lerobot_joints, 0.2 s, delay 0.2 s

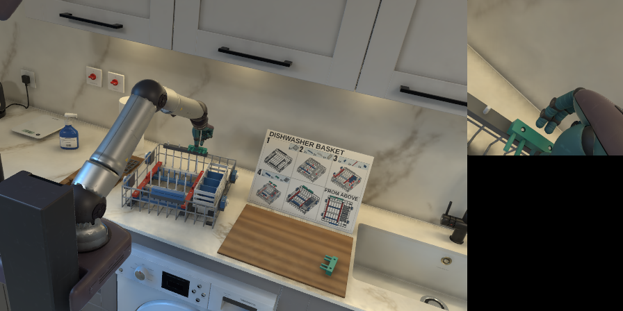R joints 7 50 2 64 14 27 -24, 767 -27 135, 5 -1 -100, 99 14 4, 27, tips 15 26 125, 24 67 125, 7 68 126, -10 39 64, -22 39 57. Torso joints 785. Base. Camera -634 -571 900, 85 23 -47, 33 -94 13
{"j1.pos": 6.7, "j2.pos": 50.0, "j3.pos": 2.4, "j4.pos": 64.4, "j5.pos": 13.6, "j6.pos": 27.3, "j7.pos": -24.1, "grip.pos": 28, "thumb_x.pos": 15.0, "thumb_y.pos": 25.8, "thumb_z.pos": 124.6, "index_x.pos": 24.0, "index_y.pos": 67.2, "index_z.pos": 125.5, "middle_x.pos": 6.7, "middle_y.pos": 67.6, "middle_z.pos": 125.7, "ring_x.pos": -10.0, "ring_y.pos": 39.4, "ring_z.pos": 63.9, "little_x.pos": -21.7, "little_y.pos": 39.4, "little_z.pos": 57.2, "t1.pos": 784.9, "forward.pos": 0.0, "left.pos": 0.0, "turn_left.pos": 0.0}

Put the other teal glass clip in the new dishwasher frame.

{"j1.pos": 7.8, "j2.pos": 41.5, "j3.pos": -7.2, "j4.pos": 74.8, "j5.pos": 16.2, "j6.pos": 24.8, "j7.pos": -16.8, "grip.pos": 29, "thumb_x.pos": 15.2, "thumb_y.pos": 25.6, "thumb_z.pos": 124.7, "index_x.pos": 24.0, "index_y.pos": 68.3, "index_z.pos": 125.5, "middle_x.pos": 6.6, "middle_y.pos": 68.1, "middle_z.pos": 125.7, "ring_x.pos": -9.8, "ring_y.pos": 40.6, "ring_z.pos": 65.7, "little_x.pos": -21.7, "little_y.pos": 39.4, "little_z.pos": 59.5, "t1.pos": 783.7, "forward.pos": 0.0, "left.pos": -0.1, "turn_left.pos": 0.0}
